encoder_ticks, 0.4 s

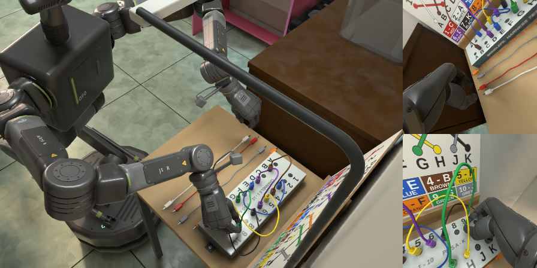R joints 110 28 -116 89 50 -77 153, 669 -189 69, 50 18 -85, 36 -93 1, 0, tips 15 37 124, 16 57 126, 6 45 62, -10 43 56, -22 41 51. L joints 111 36 -103 103 58 -70 54, 582 136 99, 8 25 -97, -96 29 0, 8, tips 15 -30 124, 16 -63 125, 6 -43 74, -10 -40 66, -21 -39 60. Torso joints 177. Base. Camera 714 -542 900, -24 57 -79, 92 39 0
3298,2367,727,3064,2620,1171,3783,0,15,37,124,16,57,126,6,45,62,-10,43,56,-22,41,51,3307,2453,874,3224,2706,1257,2667,8,15,-30,124,16,-63,125,6,-43,74,-10,-40,66,-21,-39,60,177,0,0,2048

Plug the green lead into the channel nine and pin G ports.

3293,2366,727,3063,2623,1170,3782,0,18,63,113,21,30,113,6,45,63,-10,43,56,-22,41,51,3308,2452,875,3223,2708,1257,2665,9,15,-30,124,15,-63,125,6,-43,74,-10,-40,66,-21,-39,60,176,0,0,2048
